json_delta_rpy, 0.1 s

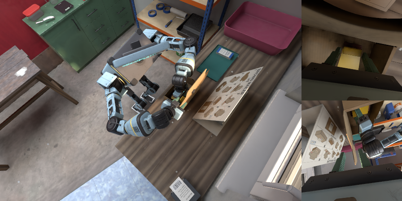R 593 -139 1071, 7 84 -55, -100 8 1, 40. L 549 -24 852, 21 -4 -98, -6 -100 3, 66. Base. Camera 722 -455 1841, -33 27 -91, 80 58 -12

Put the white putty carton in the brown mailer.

{"left": {"position": {"x": -1.5, "y": 0.1, "z": 21.6}}}
